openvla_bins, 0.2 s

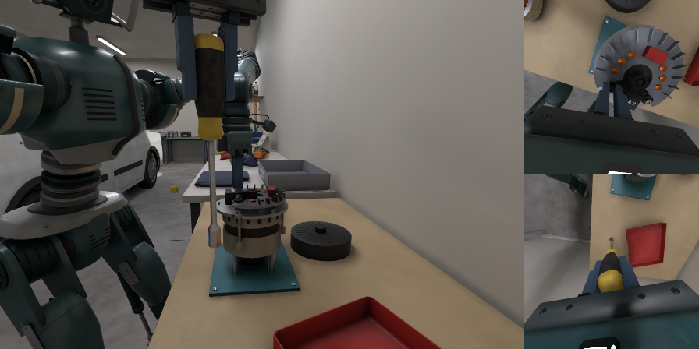R -56 -90 268, 0 98 21, 89 -10 45, 29. L -57 21 601, 0 98 19, 26 19 -95, 9. Base. Camera 327, 0 -98 -19

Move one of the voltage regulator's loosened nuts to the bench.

128 128 128 128 128 128 0 128 127 127 128 123 127 0 128 128 128
